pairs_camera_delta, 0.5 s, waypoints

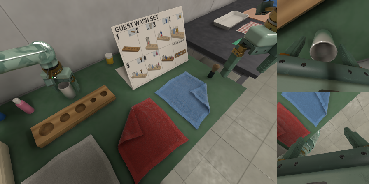R 310 -64 367, 0 62 79, 99 -12 9, 110. L -354 -15 623, -1 62 78, -100 2 -3, 91. Base. Head 0 52. Camera 1331, 0 -62 -79

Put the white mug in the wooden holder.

R: position x=+0 y=+0 z=+0 rotation rx=+0.1 ry=+0.0 rz=+0.0 | L: position x=+0 y=+3 z=+4 rotation rx=+0.2 ry=+0.6 rz=-0.1 grip=-40 | base forward=+0 left=+0 turn_left=+0.0 | head pan=-0.1 tilt=+0.0
